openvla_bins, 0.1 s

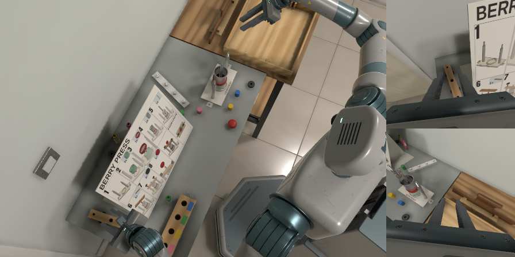R 207 -431 1514, -65 28 71, -1 -93 36, 33. L -289 314 1282, -61 -9 79, 51 -80 31, 44. Base. Camera 1434, 0 -36 -93

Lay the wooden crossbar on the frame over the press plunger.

128 128 128 128 128 128 65 128 131 137 126 129 118 87 128 128 128
